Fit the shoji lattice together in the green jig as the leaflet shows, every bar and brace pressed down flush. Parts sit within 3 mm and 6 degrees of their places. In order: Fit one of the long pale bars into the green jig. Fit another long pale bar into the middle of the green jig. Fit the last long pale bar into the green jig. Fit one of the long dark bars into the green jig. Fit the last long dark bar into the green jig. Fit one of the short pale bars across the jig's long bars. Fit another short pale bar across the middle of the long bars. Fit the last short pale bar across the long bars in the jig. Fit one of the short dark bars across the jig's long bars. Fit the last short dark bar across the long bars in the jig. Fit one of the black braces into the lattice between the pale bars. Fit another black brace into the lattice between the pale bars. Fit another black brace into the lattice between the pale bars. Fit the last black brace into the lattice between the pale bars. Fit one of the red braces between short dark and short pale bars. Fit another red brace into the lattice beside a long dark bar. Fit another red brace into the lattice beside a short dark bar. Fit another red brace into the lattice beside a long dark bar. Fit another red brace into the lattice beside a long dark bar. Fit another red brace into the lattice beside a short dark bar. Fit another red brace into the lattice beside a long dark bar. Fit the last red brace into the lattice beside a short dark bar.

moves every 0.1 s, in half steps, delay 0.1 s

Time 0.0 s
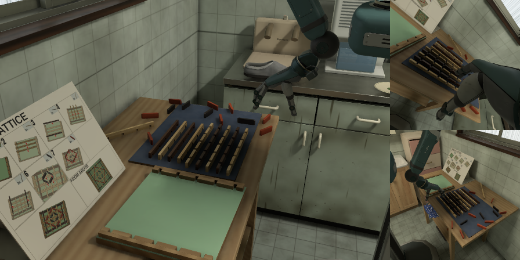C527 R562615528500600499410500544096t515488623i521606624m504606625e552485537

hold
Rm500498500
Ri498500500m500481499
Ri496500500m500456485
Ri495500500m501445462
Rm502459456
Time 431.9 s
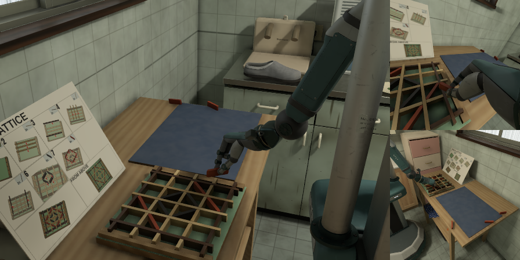C527 R518636473452586484459493591000t516536624i516555626m506542563e593517433

B447499504
B454500504
B462500503
B472500503
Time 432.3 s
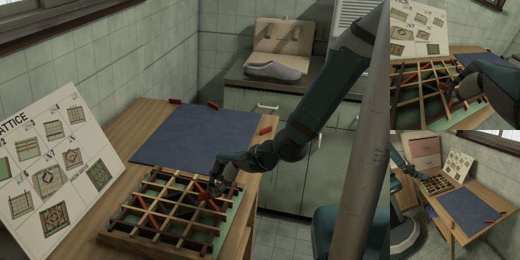C527 R512636446452586484457493590000t516536624i516554626m506542563e587517406

B481500502
hold
hold
hold
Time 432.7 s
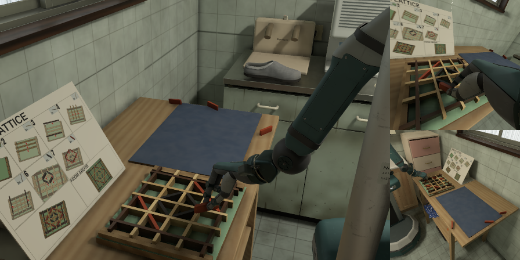C527 R510636439452586484457493590000t516536624i516554626m506542563e586517401

hold
hold
hold
hold
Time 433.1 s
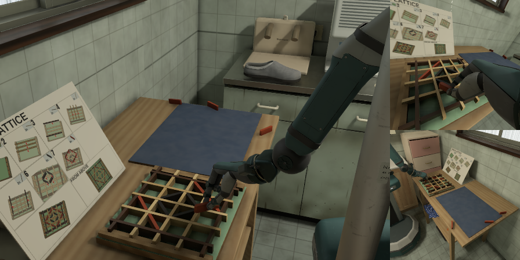C527 R510636440452586483457493590000t516536624i516554626m506542563e586517401

hold
hold
R500508503
R499516504503498500500
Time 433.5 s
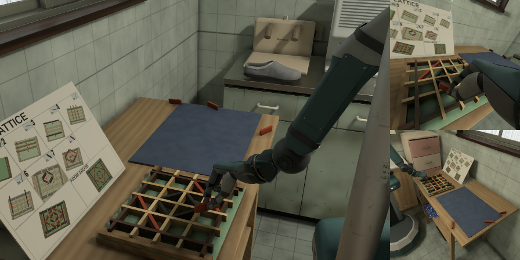C527 R510637440452586484457493590000t516536624i516554626m506542563e586517402

R498522503
R499522502
R502516501
R500510503
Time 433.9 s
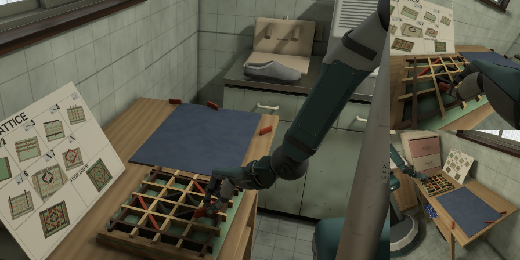C527 R510641440453587484456492589000t516536624i516554626m506542563e582519404

hold
hold
hold
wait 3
R500502500501498498500
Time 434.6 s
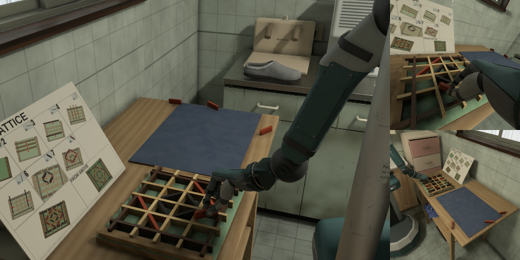C527 R510642441453587484456492589000t516536624i516554626m506542563e581520405

R498504499
R498504499
R501504498
R503506500
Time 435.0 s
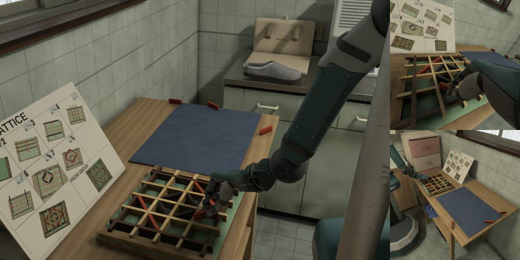C527 R510642441454587484455492589000t516536624i516554626m506542563e580520405

hold
R500502500
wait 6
R500502503
R500504503
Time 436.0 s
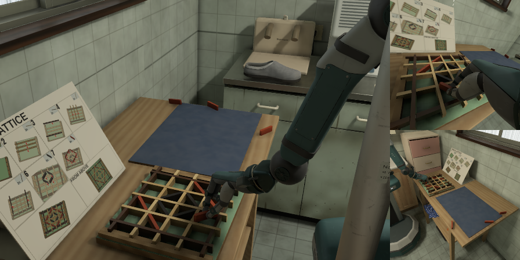C527 R510643440454587484455492589000t516536624i516554626m506542563e579521406

R500506500
R500514500
R500520500
R500518500
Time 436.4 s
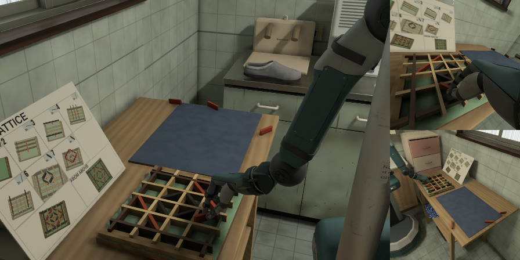C527 R510645441454587484455492589000t516536624i516554626m506542563e578521407

R500512500
R500506500
R500502500
hold
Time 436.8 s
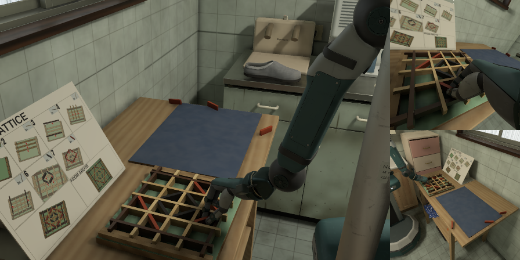C527 R510648441454587484455492589000t516536624i516554626m506542563e575523409

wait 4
Rt501505498i501495498m500499500
Rt501500500i500499500m500500499
Rt500498500i500502500m500501500
Rt500496500i499504500m500501500
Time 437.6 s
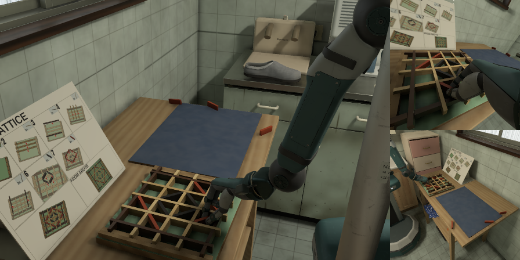C527 R510648441454587484455492589000t516535624i516556626m506541563e575523409

Rt500492500i499510499m500500502
Rt500492500m500500506
Rt499495500i499506500
Rt498496500m500501508
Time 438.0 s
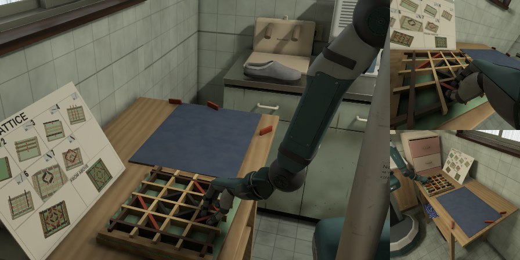C527 R510648441453587484455492589008t517530624i516564625m506542567e575523409

Rm500502505
Rt497495501m500501504
R501496498
R501490498m500500502
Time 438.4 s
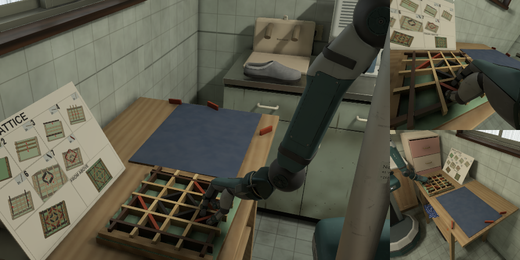C527 R510648441454587484455492589009t517530624i515565625m506543573e576523408

R503478500t497495501
R503466500i500499500m500501501
R488458503501498498500t500501500
R464460507502494497500t501504500
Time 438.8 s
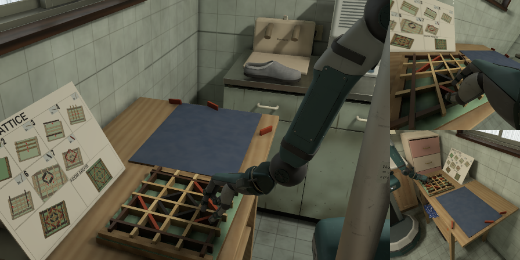C527 R510642441454587484455492589014t514525625i515565626m506543574e581520405

R443472514503490492500
R431486517505486491500
R436496513505488491500
R454498510502492494500
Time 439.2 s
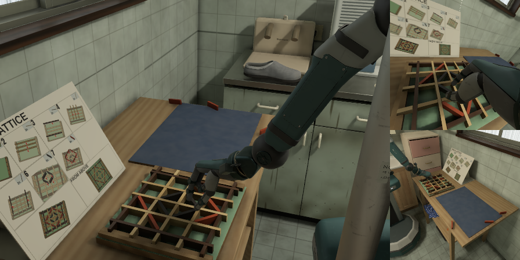C527 R499637443459590483449492586010t515529625i515564626m506544574e580520404

R473498505502496497500
hold
R497500500500500500500
R500500500
